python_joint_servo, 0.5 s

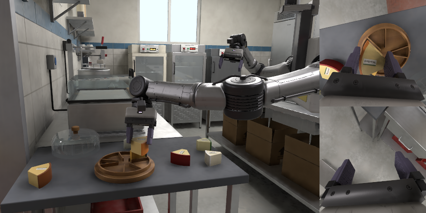R joints 56 67 -22 130 -69 91 -20, 375 -273 1206, 20 54 -82, 98 -17 12, 94. L joints 76 41 -75 65 -122 102 119, 640 422 988, -5 39 -92, 99 13 0, 54. Torso joints 356. Base. Camera 376 1124 1249, 27 -94 -20, -96 -27 1
right.servo_j([0.979, 1.175, -0.378, 2.271, -1.209, 1.590, -0.355])
right.gripper.move(0.094)
left.servo_j([1.332, 0.707, -1.314, 1.136, -2.128, 1.784, 2.071])
left.gripper.move(0.054)
torso.move(0.356)
base.move(0.000, 0.000, 0.000)

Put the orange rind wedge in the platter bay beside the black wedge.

left.servo_j([1.303, 0.698, -1.320, 1.115, -2.139, 1.745, 2.071])
left.gripper.move(0.052)
